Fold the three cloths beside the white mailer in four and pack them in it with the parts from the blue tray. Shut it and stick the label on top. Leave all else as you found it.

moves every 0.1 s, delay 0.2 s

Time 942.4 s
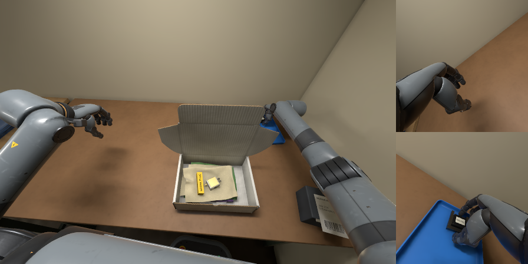C549 R593645404486599509504491600026t517517623i526575625m506544575r487540566e586585288 L412594340500600509497509400040t517481624i526425625m506425625r485425621e382587234 E509549

Rt499500500i500501500
Rt500503500i500497500
Rt500508499i499492499m500500497r500500498
Rt501511498i499488498r500500497
Rm500500497r500500497
Rt501512498i499488498m500500497r500500497
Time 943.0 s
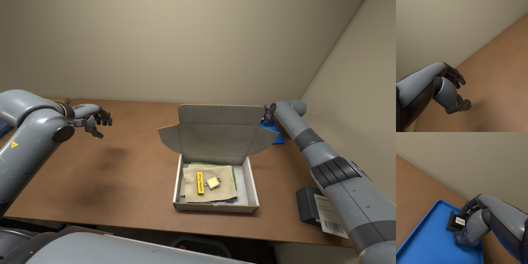C549 R593645403486599509504491600022t516520623i526573625m506544573r487540565e586585288 L412595340500600509497509400040t517481624i526425625m506425625r485425621e382587234 E509549

Rm500500497r500500497
Rt502512498m500500497r500500497
Rm500500497r500500497
hold
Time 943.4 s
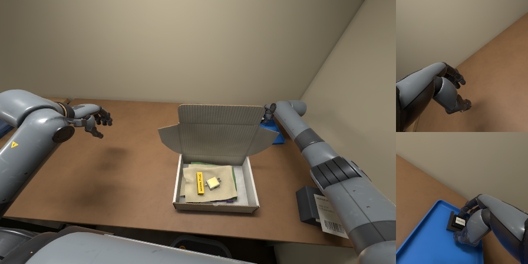C549 R593645404486599509504491600022t516520623i526572625m506544569r487540561e586585288 L412595340500600509497509400040t517481624i526425625m506425625r485425621e382587234 E509549

Rm500500497r500501498
hold
hold
Rm500501498r500501499
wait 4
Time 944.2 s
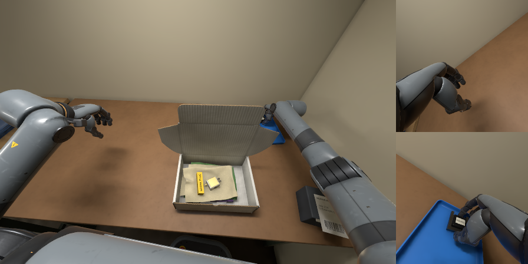C549 R593645404486599509504491600022t516520623i526573625m506545564r487542557e586585288 L412595340500600509497509400040t517481624i526425625m506425625r485425621e382587234 E509549

hold
R500499500 L500499500
R500495500e500494501 L500494500e500494500
R500488500e500487501 L500488500e500488500
R500480500e500481500 L500482499e500482500
R500475499e502480499 L500477499e500479501
R500472499e503479499 L500473499e499478502
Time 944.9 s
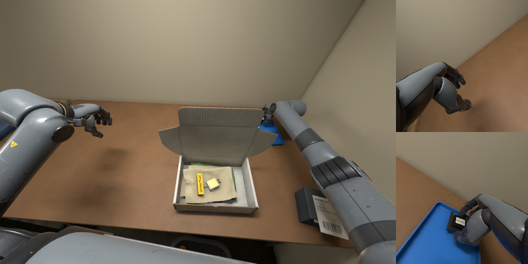C549 R593645403486599509504491600022t516520623i526572625m506545564r487542557e586586288 L412594340500600509497509400040t517481624i526425625m506425625r485425621e382589234 E509549

R500476499e501479499 L500476500e499478501
R500478500e500478500 L500477500e500478501
R500479500e500478501 L500479500e500479500
R500478500e500478501 L500479500e500479500
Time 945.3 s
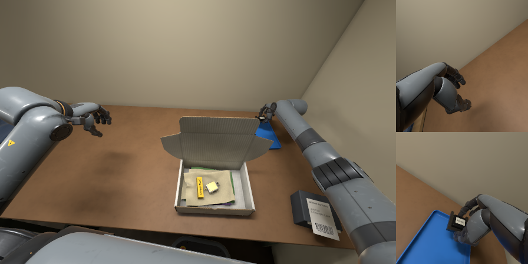C549 R593644403487599509504491600022t516520623i526572625m506545564r487542557e587586287 L412593340500600509497509400040t517481624i526425625m506425625r485425621e382588235 E509549

R500478499e500478500 L500478499e500479500
R500477499e500478500 L500478499e500478500
R500476500e500477500 L500477500e500477500
R500478500e500477501 L500478500e500477500
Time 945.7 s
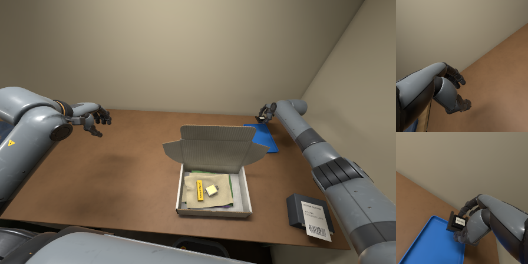C549 R593644403487599509504491600022t516520623i526572625m506545564r487542557e587585287 L412593340500600509497509400040t517481624i526425625m506425625r485425621e382587235 E509549

R500479500t504512498i499488497r500501499e499478501 L500479500e500478499
R500482500e498478501 L500483500e501479498
R499487499e497482502 L500488499e501484497
Re499493501 L500495499e501493498
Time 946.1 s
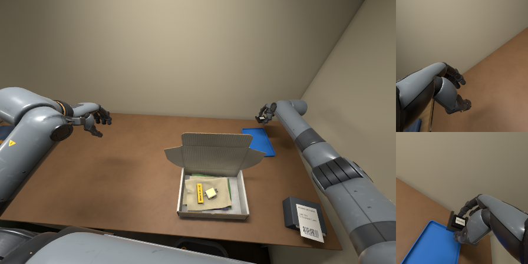C549 R593644403486599509504491600023t517519623i526572625m506545564r486543556e586585288 L412594340500600509497509400040t517481624i526425625m506425625r485425621e382587235 E509549

R500499500
hold
hold
hold
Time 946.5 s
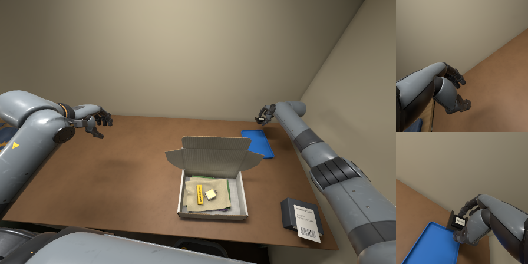C549 R593646403486599509504491600023t518519623i526572625m506545564r486543556e586585288 L412595340500600509497509400040t517481624i526425625m506425625r485425621e383588234 E509549

R501499491499498500500t501512498
R502500482498496500500
R504502472497494500500
R504503465497492500500
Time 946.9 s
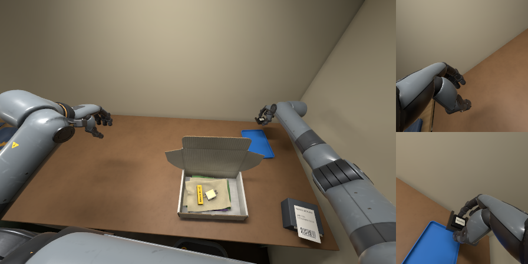C549 R594646400487599507501493600023t517519623i526572625m506545564r486543556e589587284 L412595340500600509497509400040t517481624i526425625m506425625r485425621e383588234 E509549

R504504461496492500500
R503504461496492500500
R502504462496491500500
R502505462496491499500
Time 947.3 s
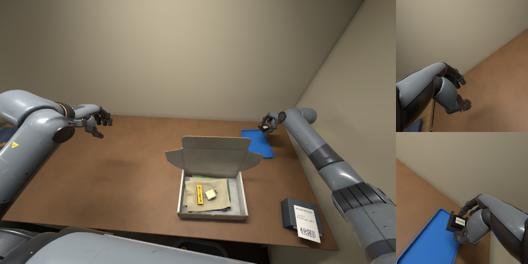C549 R595648384487599501490498599023t516519623i526572625m506545564r486543556e599593271 L412595340500600509497509400040t517481624i526425625m506425625r485425621e382588234 E509549

R503506461496490498500
R503508461496489498500
R503508461496489498500e517497473
R502507462496490498500
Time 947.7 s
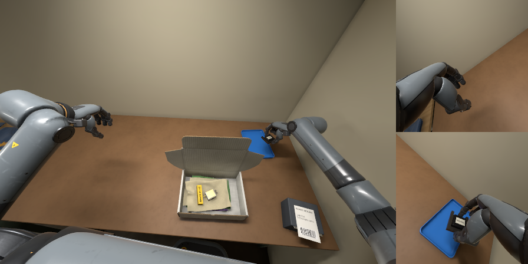C549 R596650367490599494476503597023t516519623i526572625m506545564r486543556e607594258 L412595340500600509497509400040t517481624i526425625m506425625r485425621e383588234 E509549

R501506462496490497500
R500504462497490497500
R498502461498490498500
R496501460500489499500
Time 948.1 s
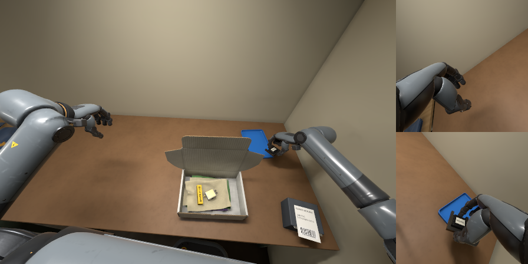C549 R597653348496599488460509591023t516520623i526572625m506545564r486543556e613592246 L412594340500600509497509400040t517481624i526425625m506425625r485425621e382588234 E509549

R494500460501489499500
R492500459502489499500
R489499460502489499500
R487500463502490499500
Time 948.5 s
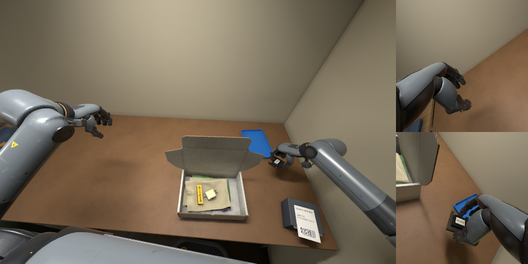C549 R594653333500599490448508585023t516520623i526572625m506545564r486543556e618589231 L412594340500600509497509400040t517481624i526425625m506425625r485425621e382588234 E509549

R485500465501492500500
R482500467500495500500
R477500468
R472501469500499500500
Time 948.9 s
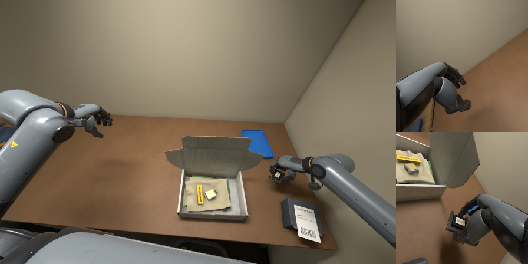C549 R587653316502600492438507578023t516519623i526572625m506545564r486543556e619584219 L412594340500600509497509400040t517481624i526425625m506425625r485425621e382588234 E509549

R468501474
R466501480500501501500
R464502488499505501500
R463502495499509502500
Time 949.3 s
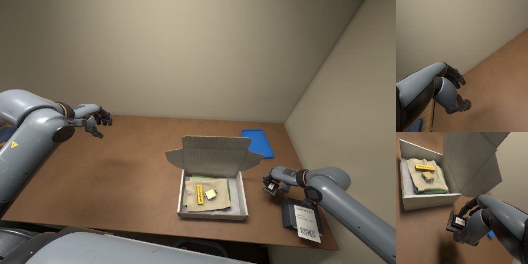C549 R573654306501600493439507579023t516519623i526572625m506545564r486543556e618584210 L412594340500600509497509400040t517481624i526425625m506425625r485425621e382588235 E509549

R461501498500513502500
R459501499501515502500
R459500499501515502500
R460501499501515502500
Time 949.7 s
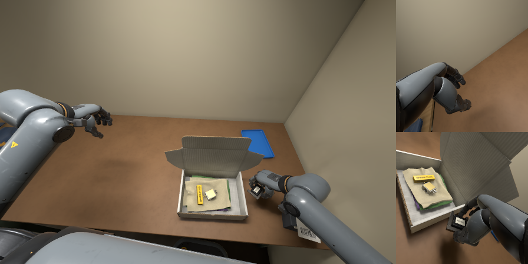C549 R558654305498600493453505588023t516519623i526572625m506545564r486543556e608596207 L412594340500600509497509400040t517481624i526425625m506425625r485425621e382588234 E509549

R463502501502515502500
R466505502503515502500
R469509503503516502500
R471513503504516502500
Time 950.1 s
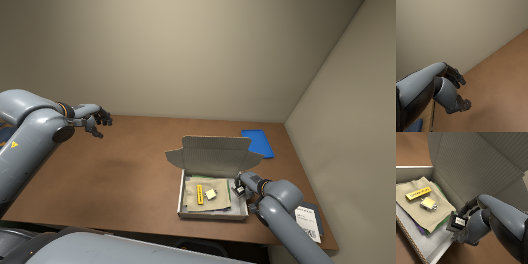C549 R540656305493600497477501597023t516519623i526572625m506545564r486543556e592609204 L412594340500600509497509400040t517481624i526425625m506425625r485425621e382588234 E509549

R478519502504515501500
R486523500504513501500
R493524500503510500500
R497522499502506500500
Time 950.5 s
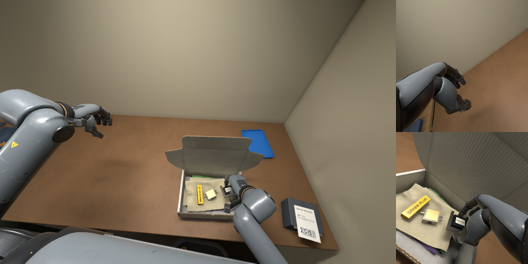C549 R532664306491600504498496600023t516519623i526572625m506545564r486543556e575616199 L412594340500600509497509400040t517481624i526425625m506425625r485425621e383588235 E509549

R499514499501503500500
hold
hold
hold
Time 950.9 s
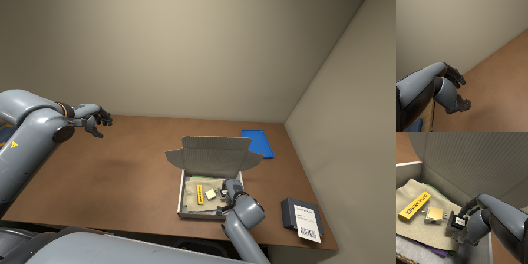C549 R531669306491599505503495600023t516519623i526572625m506545564r486543556e569616197 L412594340500600509497509400040t517481624i526425625m506425625r485425621e382588234 E509549

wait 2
R501501501
R501503501
R500504500
R500505500
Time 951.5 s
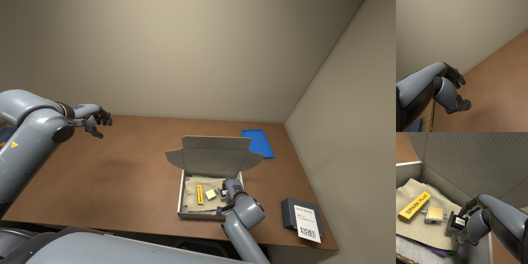C549 R531670307491599505502495600023t516519623i526572625m506545564r486543556e569616197 L412594340500600509497509400040t517481624i526425625m506425625r485425621e382588235 E509549

R500506500
R500505500500501500500
R500505500
R500506500
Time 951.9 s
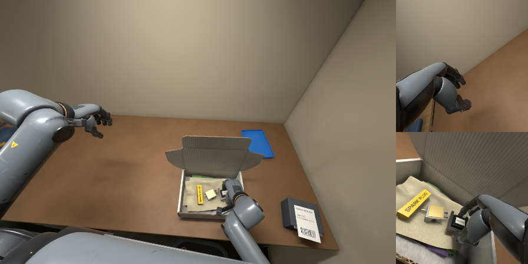C549 R531672307491599505503495600023t516519623i526572625m506545564r486543556e569616198 L412594340500600509497509400040t517481624i526425625m506425625r485425621e383588235 E509549

R501506500
R501505500
R500505500
R500505500t501513498
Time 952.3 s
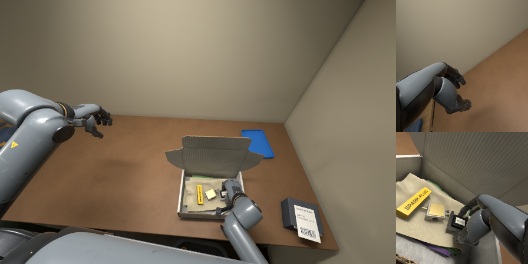C549 R532675307491599505503495600023t516519623i526572625m506545564r486543556e568616198 L412594340500600509497509400040t517481624i526425625m506425625r485425621e383588234 E509549

R500505500
R500504500
R501503500
R500499500
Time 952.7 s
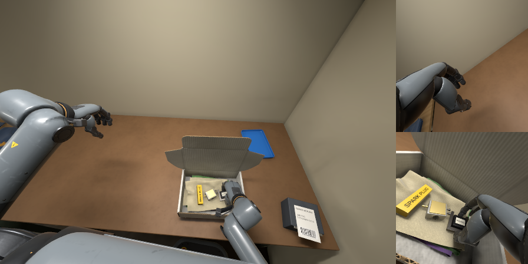C549 R531677307491599505503495600022t515520623i526572625m506545564r486543556e568617198 L412594340500600509497509400040t517481624i526425625m506425625r485425621e383588235 E509549

R500498500
hold
hold
hold
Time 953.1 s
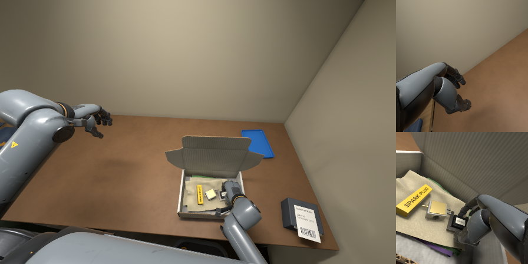C549 R531676307491599505503495600022t515520623i526572625m506545564r486543556e568617198 L412594340500600509497509400040t517481624i526425625m506425625r485425621e383588235 E509549

hold
Rt502512498i499490498r500500501
Rt502505499i500496499m500499504r500499504
Rt502497500i501504500m500501507r500497507
Rt502494500i501507500m500499510r500499506
Rt501494500r500500506
Rm500499504r500500504
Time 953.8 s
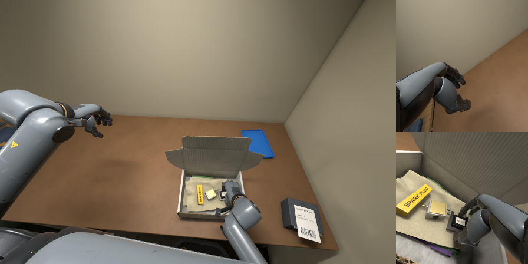C549 R531676307491599505503495600027t517517623i526576625m506545571r487541563e568617198 L412594340500600509497509400040t517481624i526425625m506425625r485425621e383588235 E509549

Rt500497500
Rr500499501
hold
hold
Rt500498501
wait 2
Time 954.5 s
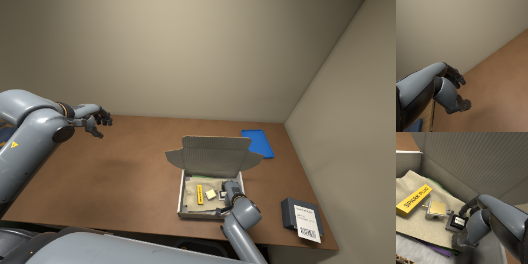C549 R531676307491599505503495600032t517513624i526579625m506544575r487540567e568617198 L412594340500600509497509400040t517481624i526425625m506425625r485425621e383588234 E509549

hold
hold
R500491500
R501480500t500500499
R501470499t500501499
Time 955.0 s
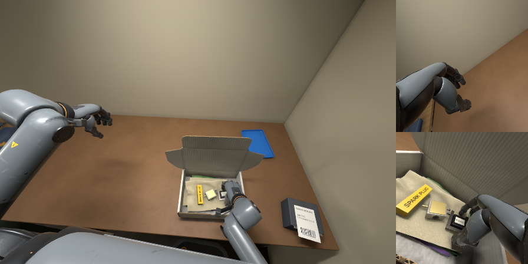C549 R532676307491599505503495600033t517512624i526579625m506544575r487540567e568617198 L412594340500600509497509400040t517481624i526425625m506425625r485425621e383588235 E509549

R502463499
R508461500500500503500t500501500
R514463499499500506500
R516471498499500506500
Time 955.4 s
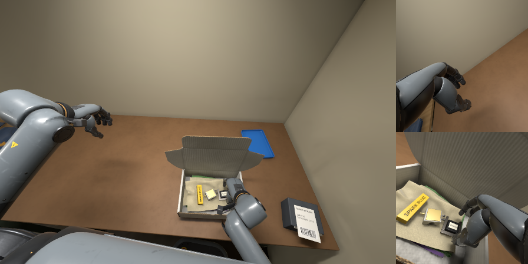C549 R533660307490599506503495600032t517513623i526579625m506544575r487540567e571615197 L412594340500600509497509400040t517481624i526425625m506425625r485425621e383588235 E509549

R515480498499500504500
R509490499499500502500
R503496500
hold
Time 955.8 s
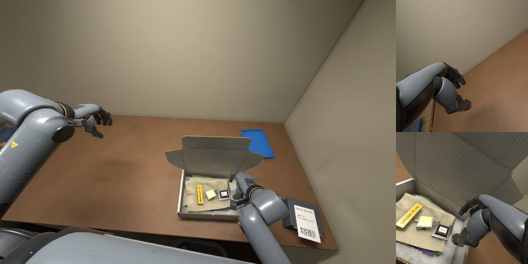C549 R538651306483599504504496600032t517513623i526579625m506544575r487540567e575613196 L412594340500600509497509400040t517481624i526425625m506425625r485425621e382588235 E509549

hold
hold
Lt500503501i500496501m500504498r500501499
Lt500513501i501486501m500517488r501513494
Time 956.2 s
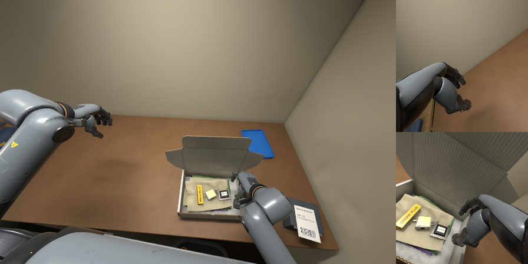C549 R539651306483599504504497600032t517513623i526579625m506544575r487540567e576614196 L412594340500600509497509400040t517481624i526425625m506425625r485425621e383588234 E509549

Lt500522500i502476500m500529469r502530477
Lt500525498i502477498m500524460r502531458
Lt500519497i501485498m500512466r501518456
Li501493498m500503486r500505475
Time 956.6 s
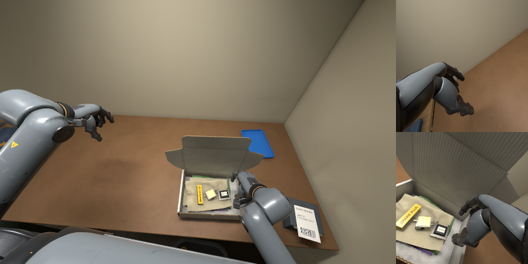C549 R539651306483599504504497600032t517513623i526579625m506544575r487540567e576614196 L412594340500600509497509400058t516503624i528402626m506453594r487455596e383588235 E509549

Lm500501494r500501491
Lm500500497r500500495
hold
R500501501 L500500501m500500498
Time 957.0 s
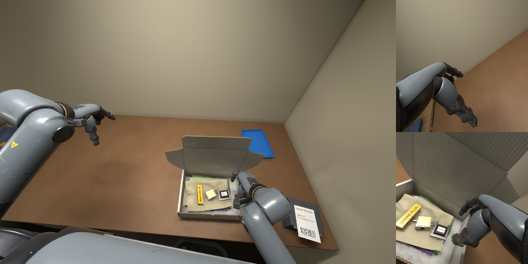C549 R539651306483599504504497600032t517513623i526579625m506544575r487540567e576614196 L412594340500600509497509400069t516512622i529397625m506456577r487460569e382588235 E509549

R501501502 L500500502 B498500500
R501500504 L501500504 B496500500
R501499505 L501500504 B495500500
R501499505 L501499505 B494500500
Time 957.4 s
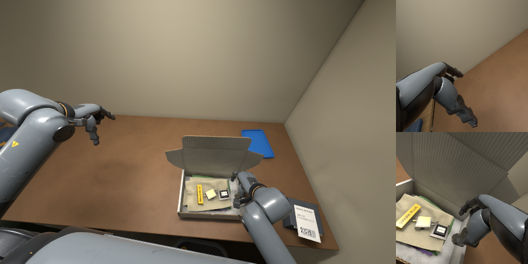C549 R539651307483598504504497600032t517513623i526579625m506544575r487540567e576614197 L412595341500600509497509400069t516513622i529397625m506456575r487460567e382587235 E509549

R501500507 L501499507 B493500500
R502500509 L501500509 B491500500
R502500510 L502500510 B490500500
R502500510 L502500510 B489500499
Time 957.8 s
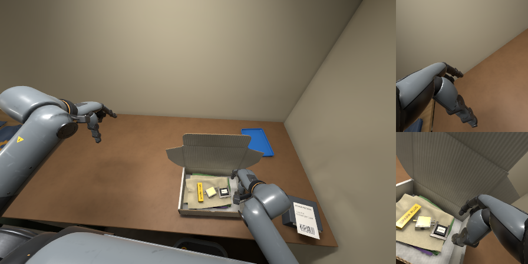C549 R539651310483599504504497600032t517513623i526579625m506544575r487540567e576615200 L413594344500600509497509400069t516513622i529397625m506456575r487460567e381587238 E509549

R502499511 L502500511 B488500499
R502499513 L502500513 B487500500
R502500513 L502500513 B487500500
R502500514 L502500514 B486500500
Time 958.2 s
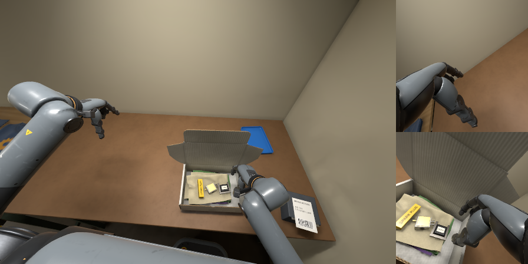C549 R540651315483599504504497600032t517513623i526579625m506544575r487540567e576617205 L414594349500600509497509400069t516513622i529397625m506456575r487460567e381585244 E509549

R502499515 L502500515 B485500500
R502500516 L502499515 B484500500
R503499516 L503500515 B484500500
R503500516 L503500516 B483500499
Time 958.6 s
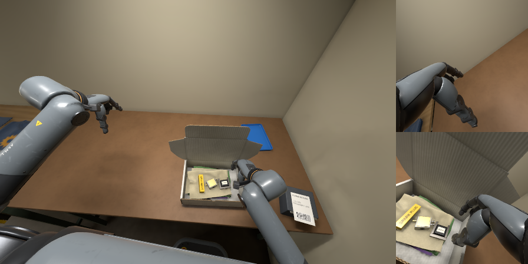C549 R541651321483599504504497600032t517513623i526579625m506544575r487540567e577619211 L414594355500600509497509400069t516513622i529397625m506456575r487460567e380583250 E509549

R503500516 L503500517 B483500499
R503500516500500501500 L503500516 B483500500
R502499517 L502500516 B483500500
R502499517 L502500517 B483500500
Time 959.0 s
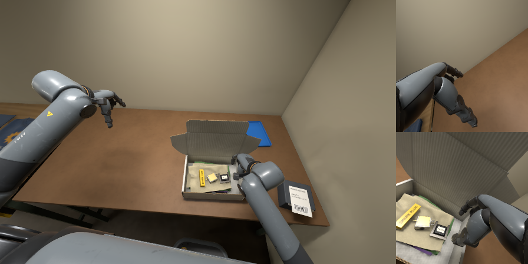C549 R542651330483598504503497600032t517513623i526579625m506544575r487540567e577620219 L416595364500600509497509400069t516513622i529397625m506456575r487460567e380582258 E509549

R502500516 L503500516 B483500500
R503500516 L503500516 B484500500
R503500516 L503499516 B484500500
R503499515 L503499515 B485500500
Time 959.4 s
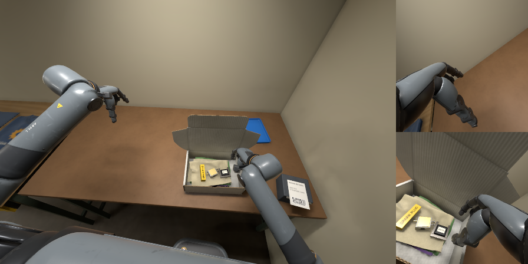C549 R543651337483598504503497600032t517513623i526579625m506544575r487540567e577621227 L417594371500600509497509400069t516513622i529397625m506456575r487460567e381580264 E509549

R502499514 L502500514 B485500500
R502500514 L502500514 B486500500
R502500513 L502500513 B487500500
R502500512 L502500512e502496510 B488500500
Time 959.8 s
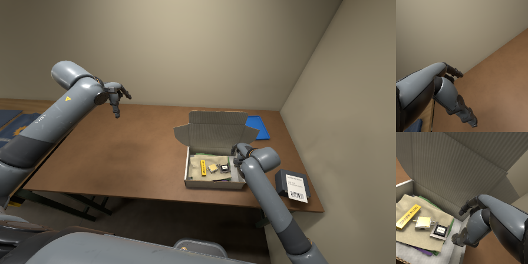C549 R544651342483598504503497600032t517513623i526579625m506544575r487540567e577621232 L417594376500600509497509400069t516513622i529397625m506456575r487460567e382580269 E509549

R502500511 L502500511 B488500500
R502500510 L502500510 B489500500
R501499508 L502500508 B491500500
R501499508 L501500507 B492500500
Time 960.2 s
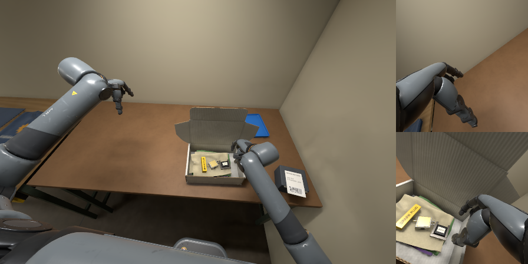C549 R545651347483598504503497600032t517513623i526579625m506544575r487540567e577620236 L418594381500600509497509400069t516513622i529397625m506456575r487460567e384578273 E509549

R501500507 L501499507 B494500500
R501501505 L501501506 B495500500
R501500504 L501501504 B496500500
L501500502
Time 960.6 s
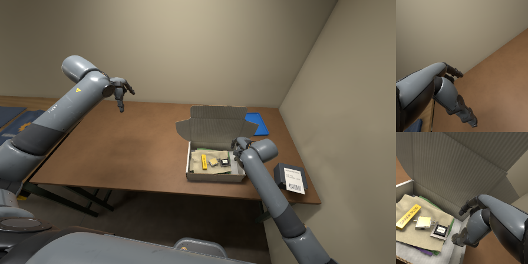C549 R545651350483598504503497600032t517513623i526579625m506544575r487540567e577620239 L419594384500600509497509400069t516513622i529397625m506456575r487460567e385578276 E509549

L500499501
R500501500
hold
hold
